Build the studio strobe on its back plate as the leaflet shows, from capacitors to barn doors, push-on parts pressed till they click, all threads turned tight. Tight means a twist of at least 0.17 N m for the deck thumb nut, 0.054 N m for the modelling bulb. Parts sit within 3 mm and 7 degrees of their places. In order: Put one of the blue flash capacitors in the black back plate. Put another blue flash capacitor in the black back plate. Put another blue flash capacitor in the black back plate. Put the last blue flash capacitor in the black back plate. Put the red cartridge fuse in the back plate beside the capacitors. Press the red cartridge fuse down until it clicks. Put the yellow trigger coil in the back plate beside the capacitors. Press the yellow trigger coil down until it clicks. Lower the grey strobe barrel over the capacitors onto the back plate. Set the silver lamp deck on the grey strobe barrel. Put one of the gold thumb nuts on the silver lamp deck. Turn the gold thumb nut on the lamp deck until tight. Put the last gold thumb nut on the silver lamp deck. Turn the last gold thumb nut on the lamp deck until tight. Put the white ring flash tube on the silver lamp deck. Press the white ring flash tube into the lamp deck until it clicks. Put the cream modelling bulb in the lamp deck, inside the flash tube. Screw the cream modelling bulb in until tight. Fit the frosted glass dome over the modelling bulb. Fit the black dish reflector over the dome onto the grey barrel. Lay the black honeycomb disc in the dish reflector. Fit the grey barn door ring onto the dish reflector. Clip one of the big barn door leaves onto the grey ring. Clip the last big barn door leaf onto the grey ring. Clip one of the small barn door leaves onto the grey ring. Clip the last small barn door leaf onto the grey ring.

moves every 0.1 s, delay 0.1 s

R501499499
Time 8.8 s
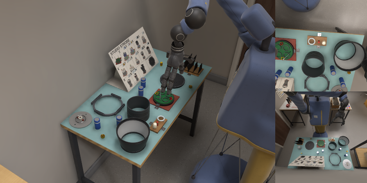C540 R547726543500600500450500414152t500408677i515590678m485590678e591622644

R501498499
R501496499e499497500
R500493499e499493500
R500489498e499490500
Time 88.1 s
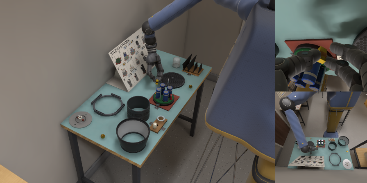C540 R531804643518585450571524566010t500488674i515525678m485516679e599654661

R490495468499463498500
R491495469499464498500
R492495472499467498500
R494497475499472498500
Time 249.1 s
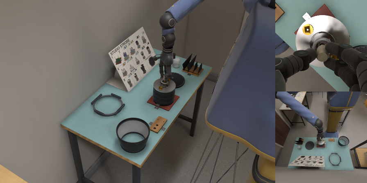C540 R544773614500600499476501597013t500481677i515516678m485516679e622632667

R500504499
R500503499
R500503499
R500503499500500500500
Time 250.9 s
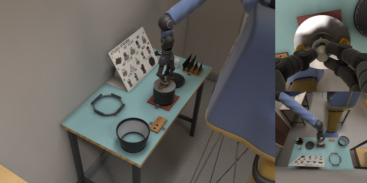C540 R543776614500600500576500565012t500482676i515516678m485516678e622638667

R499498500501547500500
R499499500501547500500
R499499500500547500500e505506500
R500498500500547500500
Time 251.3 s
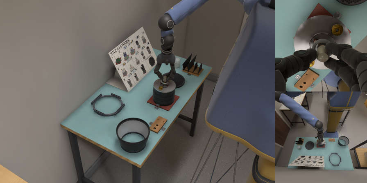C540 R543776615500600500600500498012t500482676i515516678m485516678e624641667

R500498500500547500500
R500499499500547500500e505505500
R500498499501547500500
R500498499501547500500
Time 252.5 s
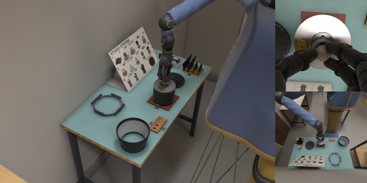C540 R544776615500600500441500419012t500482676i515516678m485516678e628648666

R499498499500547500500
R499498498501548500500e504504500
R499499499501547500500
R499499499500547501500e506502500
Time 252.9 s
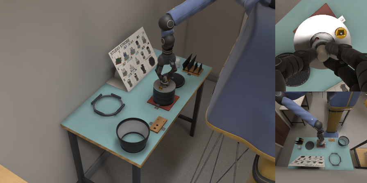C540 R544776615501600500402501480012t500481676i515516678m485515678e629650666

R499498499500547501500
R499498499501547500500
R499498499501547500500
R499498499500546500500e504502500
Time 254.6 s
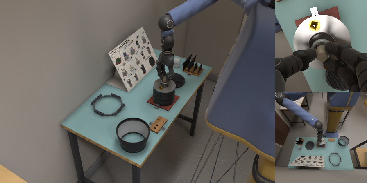C540 R544776614501600500440501580013t500480677i515516678m485515678e630652666

Rt500497500i500505500m500505500
Rt500495500i500507500m500508500
Rt500495500
Rt500498500
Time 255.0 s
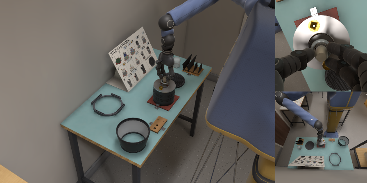C540 R543776614500600500439500579022t500476677i515520678m485520678e630652666

hold
Rt500501500
R501499499500489500500t500501500
R501499499500469500500
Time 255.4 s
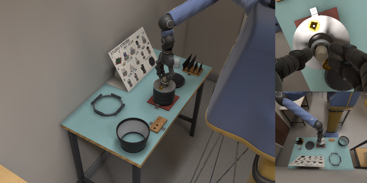C540 R543776614500600500437500578028t500474677i515524678m485524678e630652666

R501499499501457500500e500495501
R501498499501453500500
R501498500500453500500
R501499500500453500500
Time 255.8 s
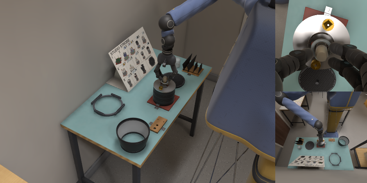C540 R544776614500600500403500524027t500474677i515524678m485524678e630651666

R500498500500453500500e500494501
R500498500500453500500
R499498499500453500500
R499499499500454500500e498496500
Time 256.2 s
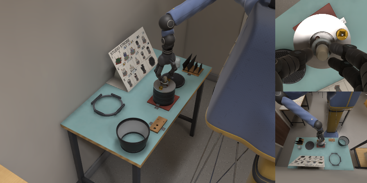C540 R544776615500600500412500453027t500474677i515524678m485524678e630649666

R499498499500453500500
R500498499500453500500
R500499499500453500500e498495500
R499499499500453500500
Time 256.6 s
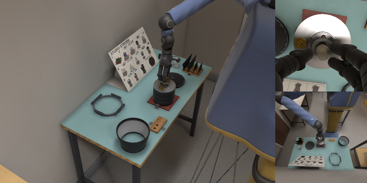C540 R543776615500600500465500406027t500474677i515524678m485524678e629647666

R498498499500454500500
R499499498500453500500e498494501
R499498498500453501500
R500498498501453501500
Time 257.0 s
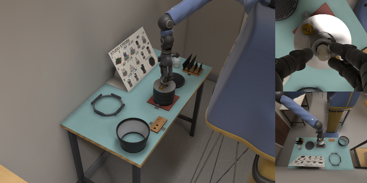C540 R543776615500600499536499407027t500474677i515524678m485524678e626645667

R500498498501453500500
R499499498500453500500e496494500
R499499498500453500500
R500498497500453500500
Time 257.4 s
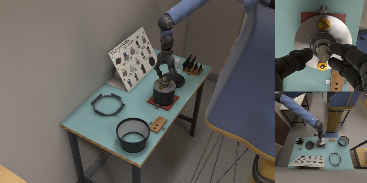C540 R542776615500600500589500455027t500474677i515524678m485524678e625643667

R501498497500454500500e498494500
R501499497500453500500
R500498497500453500500
R501498497500453500500
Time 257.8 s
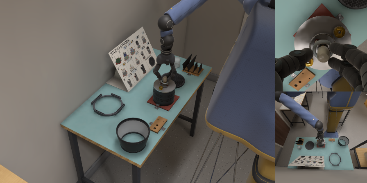C540 R542776614500600500597500525027t500474677i515524678m485524678e623640667

R501499498500453500500e500494501
R501499498500453500500
R501498498500453500500
R501498497500453500500e500494501
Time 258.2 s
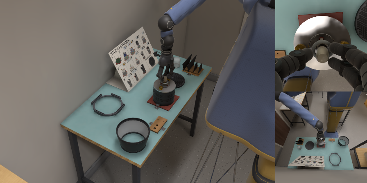C540 R543776614500600500555500583027t500474677i515524678m485524678e621638667

R502498498500453500500
R502499498500454500500e499492501
R502499498500461500500
R501498498500479500500
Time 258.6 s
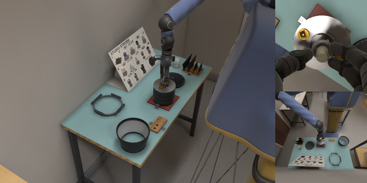C540 R543776614500600500488500599027t500474677i515524678m485524678e620635666

hold
hold
Rt500503500i500498500m500497500
Rt500506500i500496500m500495500
Rm500495500
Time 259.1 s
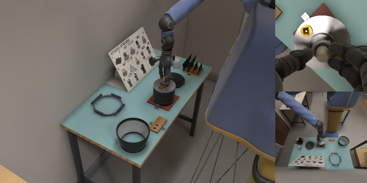C540 R543776614500600500477500597027t500475677i515523678m485524678e620634666

Rt500506500i500496500m500495500
Rt500506500i500496500m500495500
Rt500501500i500496501m500498500
Ri500496500m500500499
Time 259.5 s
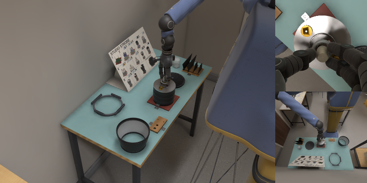C540 R543776614500600500477500597016t500481677i515519678m485519679e620634666

Ri500495500m500500499
Rt500506498i500498499m500496499
Rt500510497i500497498m500493498
R500499498500501500500i500497498m500493498
R499499498500516500500t500509497i500496498
R499499499500535500500
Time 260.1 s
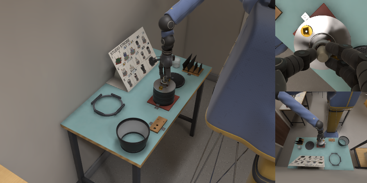C540 R543776614500600500478500597013t500482677i515517678m485518678e620634666

R499499499500545500500t500509497i500495498m500493498e507508501
R499499499500547500500t500510496i500494498m500492498
R499499499500547500500t500511496i500493498m500491498e504505500
R499499499500547500500m500491497
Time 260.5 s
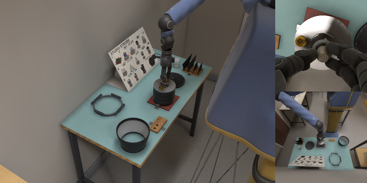C540 R543776614500600500530500595013t500482677i515517678m485518678e621637667

R499499499501546500500
R499499500501546500500i500493497
R500499500500546500500e505505500
R500499500500547500500
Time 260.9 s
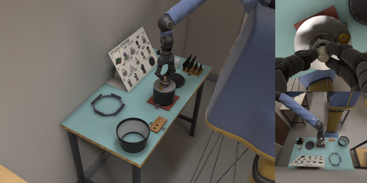C540 R542776614500600500590500544012t500483677i515517678m485518678e622640667

R500499500500546500500
R500498500500546500500e506506500
R500498500501547500500
R500499499501546500500
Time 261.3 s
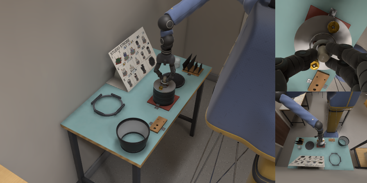C540 R542777615500600499598500482012t500483677i515517678m485518678e624642667

R501498499500546500500e506504500
R501498499500546500500
R501499499501546500500
R501498499501547500500e505505500
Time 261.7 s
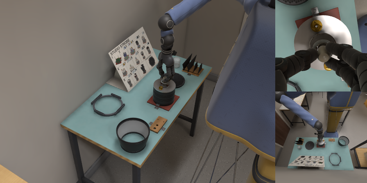C540 R543777615500600500555500417012t500483677i515517678m485518678e626644667

R501498499500547500500
R500499499500546500500
R500498498500547500500e505505500
R500498498500547500500
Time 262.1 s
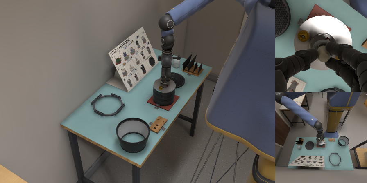C540 R544777616500600500487500401012t500483677i515517678m485518678e628647666

R500498498501546500500
R500498498501546500500e504504500
R500499498500547500500
R499498498500547500500e505504500
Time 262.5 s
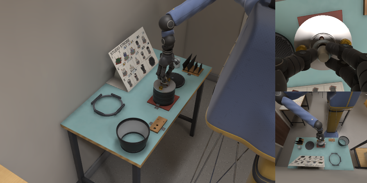C540 R544777615500600500425500434012t500483677i515517678m485518678e629649666

R499498498500546500500
R499499498501546500500e503504500
R499498498501547500500
R499498498500547500500
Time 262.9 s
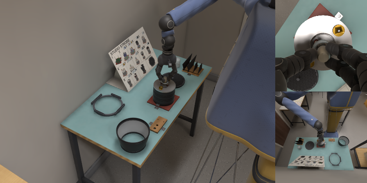C540 R544777614501600500400501500012t500483677i515517678m485518678e630651666

R499498498500547501500e504503499
R499498498501546501500
R499498499501534500500
R499498499500515500500
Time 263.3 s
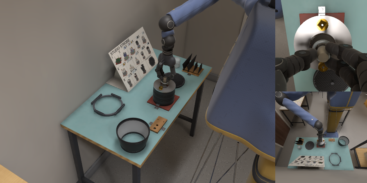C540 R544777614500600500425500566012t500483677i515517677m485518678e630653666

hold
hold
R500498500t500507497i500495498m500494498
R499498500501496500500t500502499i500499499m500498499
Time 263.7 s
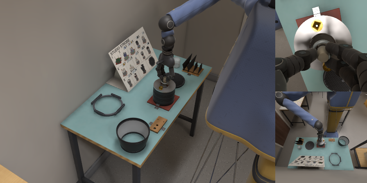C540 R544777614500600499434501575012t500483677i515517677m485518678e630653666

R500498501500480500500t500499500i500501500m500501500
R500498501500462500500t500498500i500503500m500503500e502496501
R500498501500453501500t500497500i500504500m500504500
R500499500500452500500t500496499i500505500m500505500e500494501
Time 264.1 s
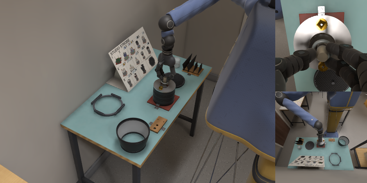C540 R544777614500600500415501553016t500480677i515518677m485518678e630653666

R501499500501453500500t500494499m500505500
R500498500500453500500i500503500m500503500
R500498499500452500500t500498500e500495501
R500498500500452500500i500502501
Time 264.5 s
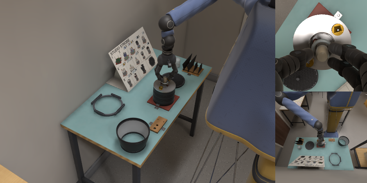C540 R544777615500600500402500483027t500474677i515522677m485524678e630651666

R500499499500453500500
R499498499500454500500e500495501
R499498499500453500500
R500499499500453500500e500494501
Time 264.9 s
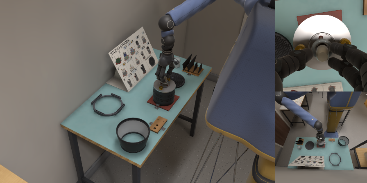C540 R543777615500600500438500421027t500474677i515524678m485524678e628648666

R500499499500454500500
R499498499500453500500
R499499498500453500500e497496500
R499499498500453501500
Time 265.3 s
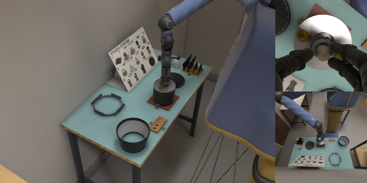C540 R543777615500600500507500400027t500474677i515524678m485524678e627646666

R499498498500454501500e500496500
R500498498500454500500
R499498498500453500500e497495500
R500499498500453500500
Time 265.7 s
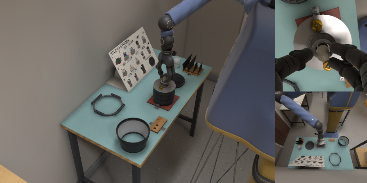C540 R543777615500600500571500430027t500474677i515524678m485524678e625644667

R500499497500453500500e497495500
R500498497500453501500
R500498498500453501500e500495500
R501499497500453500500
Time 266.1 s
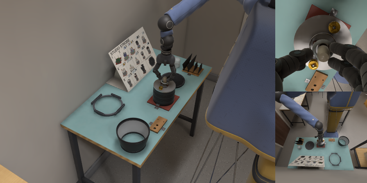C540 R542777615500600500600500495027t500474677i515524678m485524678e624642667

R500498497500453500500e497495500
R501498497500453500500
R501498498500453500500e499495500
R502499498500454500500
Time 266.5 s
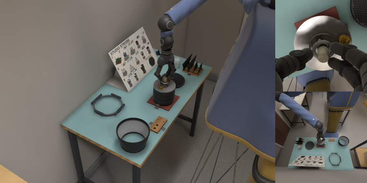C540 R542777614500600500578500563027t500474677i515524678m485524678e622639667

R501499498500454501500e499492500
R501498498500453501500
R502498498500453500500
R502499497500454500500
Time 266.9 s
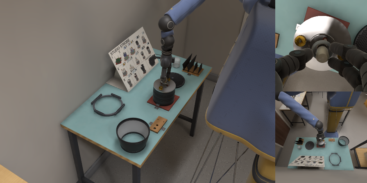C540 R543777614500600500517500599027t500474677i515524678m485524678e621636666

R501498498500469500500
R501498499500489500500
hold
R500499498
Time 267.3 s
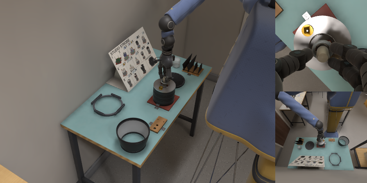C540 R543777614500600500471500596027t500474677i515524678m485524678e620635666

Rt500503500i500497500m500497500
Rt500505500i500494500m500495500
Rt500505500m500495500
Rt500505500i500494500m500495500
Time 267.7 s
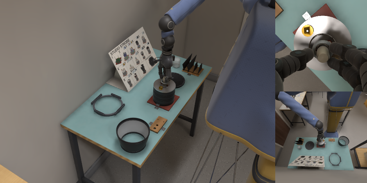C540 R543777614500600500471500596023t500477677i515522678m485522678e620635666

Rt500505500i500494500m500495500
Rt500505500i500494500m500499500
Rt500499500i500494500
Rt500503498i500497498m500496498
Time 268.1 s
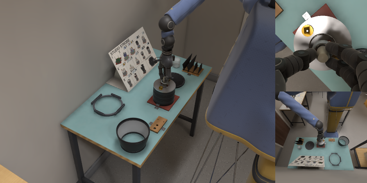C540 R543777614500600500472500596014t500481677i515516679m485519679e620635666

Rt500506497i500495497m500493497
Rt500508497m500492497
R501498498500501500500m500493498
R500498498500516500500e502501500
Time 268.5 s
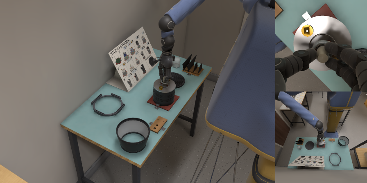C540 R543777614500600500472500596013t500481676i515515678m485518678e620635666

R499498498501535500500
R499498498501544500500i500495498
R499498498500546500500t500508497i500494498m500492498e504507500
R499498499500546500500t500509497i500493497m500491497
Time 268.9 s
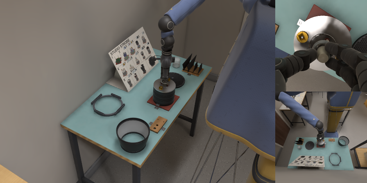C540 R543777614500600500516500599013t500482676i515516678m485519678e620637666

R499498499500546500500i500492497e505507500
R499498499500546500500
R499498499500547500500e504505500
R500498499500547500500
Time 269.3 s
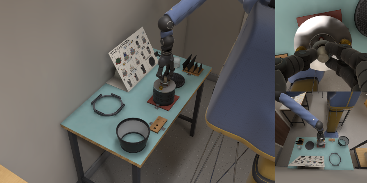C540 R542777614500600500570500571012t500483676i515516678m485518678e622639666

R500498499500546500500
R500498499500546500500e506506500
R500498499500546500500
R500498499501546500500
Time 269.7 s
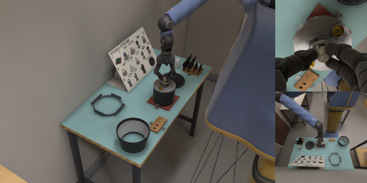C540 R542777615500600500600500498012t500483676i515515678m485518678e624641667

R500498499501547500500e506505501
R500498499500546500500
R500498499500546500500
R500498499500547500500e506505500
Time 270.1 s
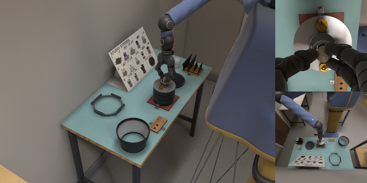C540 R543777615500600500579500439012t500483676i515515678m485518678e625644667

R500498499500547500500
R500498499500546500500e505503500
R500498499501546500500
R500498498501546500500
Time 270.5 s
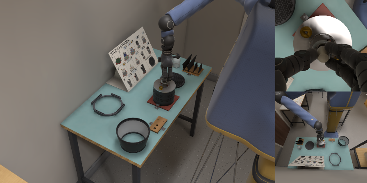C540 R544777615500600499511499401012t500483676i515515678m485518678e627646667

R500498498500547500500e506505500
R500498498500547500500
R500498498500546500500
R500498498500547500500e505503500
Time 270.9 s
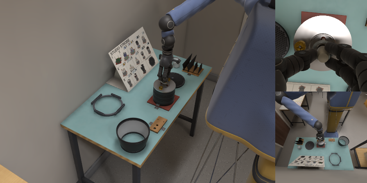C540 R544777615500600500443500418012t500483676i515515678m485518678e629648666

R500498498501547500500
R500498498501547500500
R499498498500546500500
R500498498500546500500e504503500
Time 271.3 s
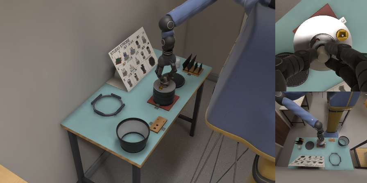C540 R544778614500600500403500476012t500482676i515515678m485518678e629651666

R500498498501546500500
R499498498501547500500
R499498498500547500500e505504500
R500498499500534501500
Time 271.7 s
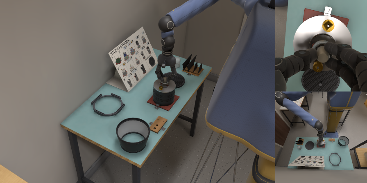C540 R544778614501600500411500546012t500482676i515515678m485518678e630653666

R500498499501514500500
R501498499501503500500
hold
Rt500508497i500495498m500493498
